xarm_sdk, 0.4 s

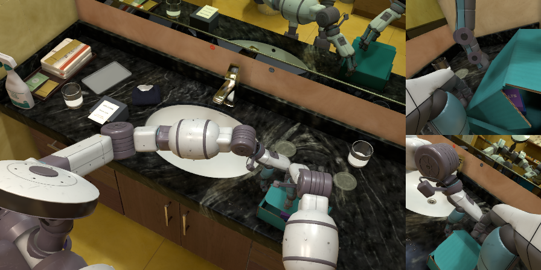R 815 -185 993, -7 8 -99, 79 61 -1, 74, tips 21 10 153, 30 105 154, 6 105 154. L 876 -100 880, -4 -22 -98, -85 52 -8, 74, tips 22 -11 153, 30 -105 155, 6 -106 155. Base. Camera 50 -611 2242, 43 49 -76, 76 -65 2
right.set_servo_cartesian([815.4, -185.4, 993.5, -179.3, -6.0, 127.7])
right.set_gripper_position(529)
right.move_thumb(21.3, 10.4, 153.1)
right.move_index(29.6, 104.8, 154.4)
right.move_middle(5.6, 104.9, 154.5)
left.set_servo_cartesian([876.4, -100.1, 880.1, -175.3, -11.7, -122.1])
left.set_gripper_position(531)
left.move_thumb(21.7, -10.9, 153.5)
left.move_index(29.7, -105.4, 154.7)
left.move_middle(6.0, -105.8, 154.6)
base.move(0.0, 0.0, 0.0)

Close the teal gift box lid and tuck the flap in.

right.set_servo_cartesian([828.3, -181.3, 956.1, -180.8, -6.2, 127.8])
right.set_gripper_position(531)
right.move_thumb(20.9, 10.4, 153.1)
right.move_index(29.6, 105.7, 154.4)
right.move_middle(5.7, 105.1, 154.5)
left.set_servo_cartesian([876.2, -100.4, 879.5, -175.3, -11.7, -122.2])
left.move_thumb(21.8, -10.7, 153.5)
left.move_index(29.6, -105.5, 154.7)
left.move_middle(6.3, -105.9, 154.2)
base.move(0.0, -0.1, 0.0)
